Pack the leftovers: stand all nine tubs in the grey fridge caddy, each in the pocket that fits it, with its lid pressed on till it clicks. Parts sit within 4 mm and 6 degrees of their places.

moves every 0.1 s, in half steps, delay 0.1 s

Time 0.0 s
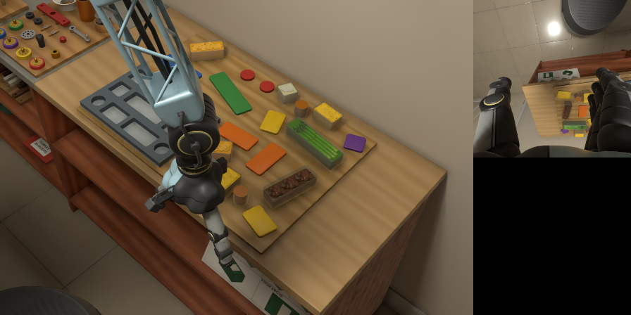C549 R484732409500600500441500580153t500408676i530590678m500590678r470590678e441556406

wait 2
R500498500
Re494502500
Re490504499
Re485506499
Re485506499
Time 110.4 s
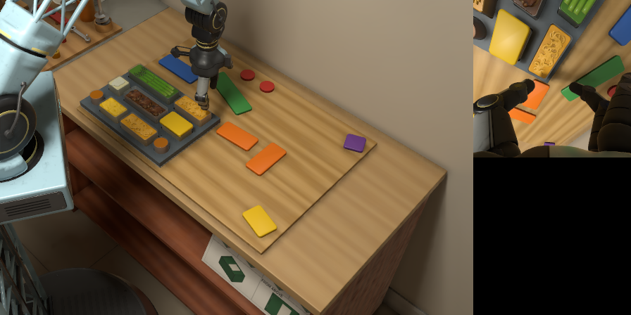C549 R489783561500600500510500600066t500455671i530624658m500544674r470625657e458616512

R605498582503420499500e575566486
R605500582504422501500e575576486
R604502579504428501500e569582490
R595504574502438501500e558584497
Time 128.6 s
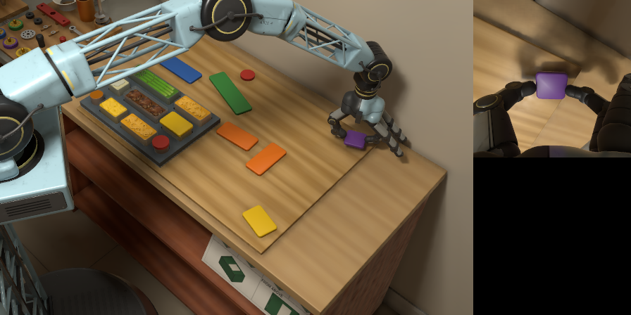C549 R591797533503600499594497465051t500459664i530626656m500533661r470626655e491669506

R459414513500494500500m500497499
R426446523499490502500
R396476531499486502500
R383492537499482502500
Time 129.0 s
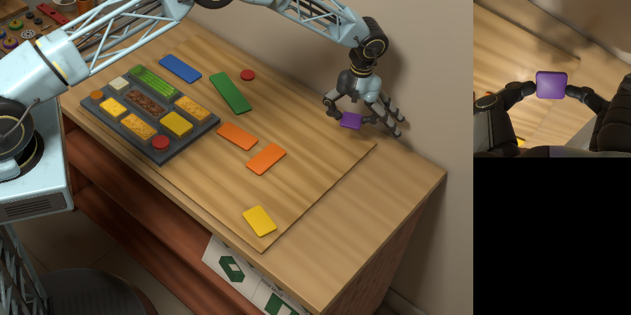C549 R581782536503600499595497470051t500459664i530627655m500533661r470626655e483650510

R375500536499480502500
R372500538499478502500
R372500538499478502500
R374498538499476502500e436446531
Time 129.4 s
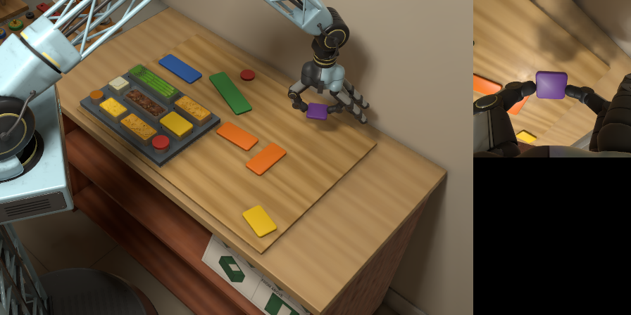C549 R559782542503600500598497482051t500459664i530627655m500533661r470626655e473638514

R374500538499476502500e437450529
R374502538497474501500e439454523
R373500536497472501500e443456516
R375498536499472504500e443460516
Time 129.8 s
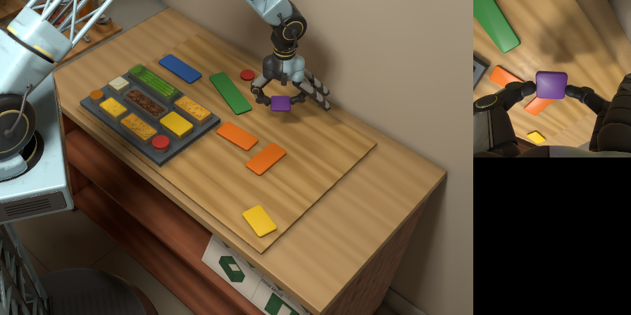C549 R533782550503600500600497499051t500459664i530627655m500533661r470626655e460627519

R374498538499472504500
R374502538499472502500
R372502538499472502500
R372500538499470502500
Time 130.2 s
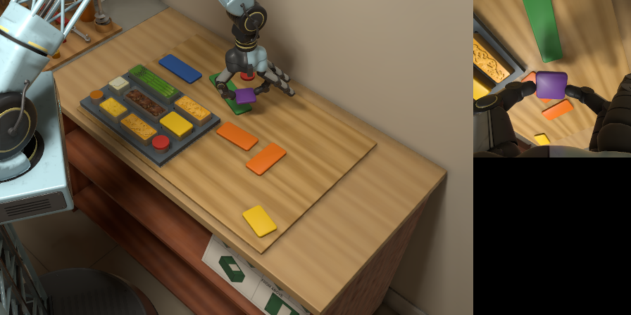C549 R504782558502600500598498521051t500459664i530627655m500533661r470626655e445617523

R375498536499470502500
R374500538499472502500
R375500536499474502500
R372502538499474502500
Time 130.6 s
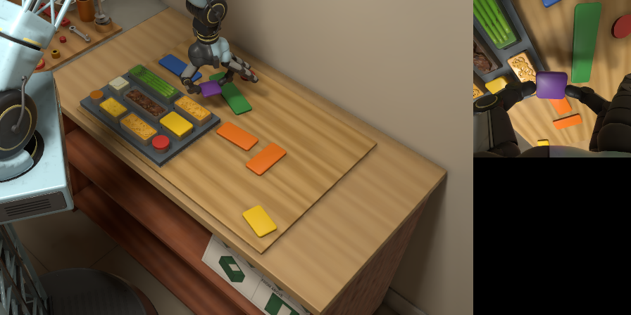C549 R482782565502600500592498538051t500459664i530627655m500533661r470626655e436613526

R374500538499474502500
R375498536499474502500
R373500536499476502500
R372500538499476502500
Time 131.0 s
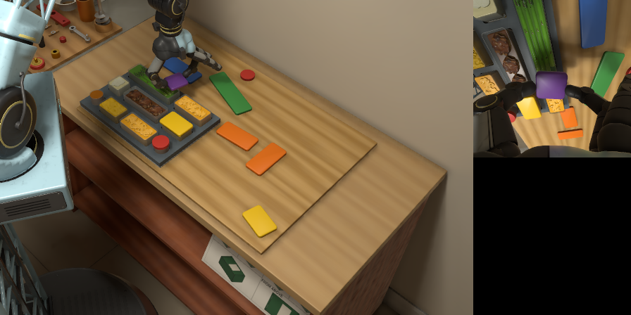C549 R453782573501600500582499557051t500459664i530627655m500533661r470626655e419610531

R372500538499478502500
R375500536499480502500
R380506534499484502500
R391514532499486502500
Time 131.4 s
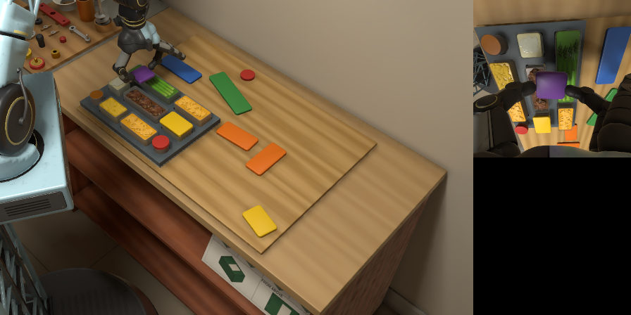C549 R428782581500600500573500568051t500459664i530627655m500533661r470626655e404610535

R424532524499490502500
R457542513501494503500
R486534504
R497512501502498501500
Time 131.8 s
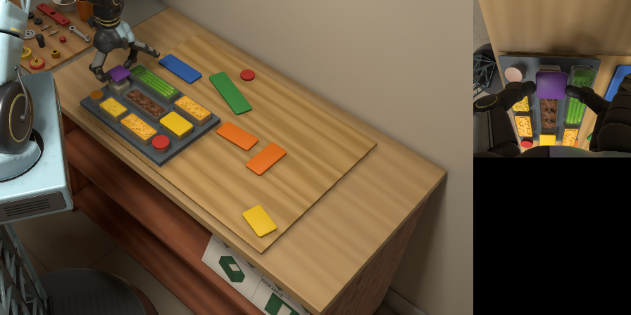C549 R414789585500600499569501573051t500459664i530627655m500533661r470626655e399615540

R500500500501500498500
hold
R501500498500500500500
hold
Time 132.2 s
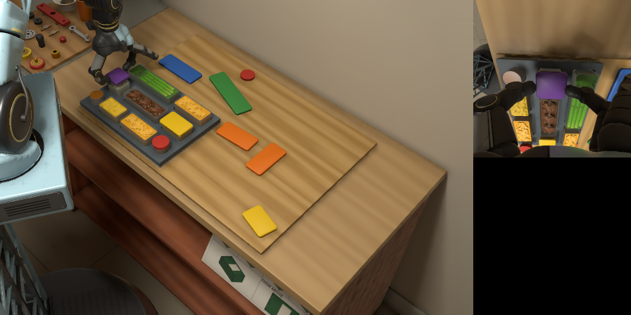C549 R414790585500600500569500573051t500459664i530627655m500533661r470626655e398615540

hold
R500500500
hold
R503504499496500501500
